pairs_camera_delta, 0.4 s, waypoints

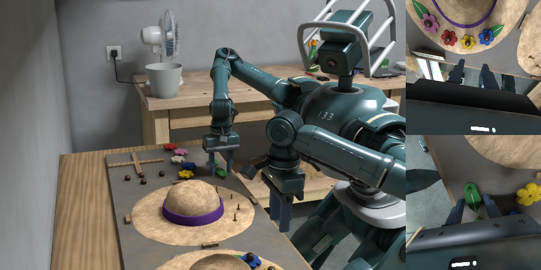R 58 113 1469, 1 94 34, -96 10 -25, 46. L 163 182 957, 1 94 35, -25 -33 91, 40. Base. Camera 639, -2 -94 -34

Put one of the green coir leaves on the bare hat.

R: position x=+0 y=+0 z=+0 grip=-18 | L: position x=+0 y=+0 z=+0 | base forward=+0 left=+0 turn_left=+0.0
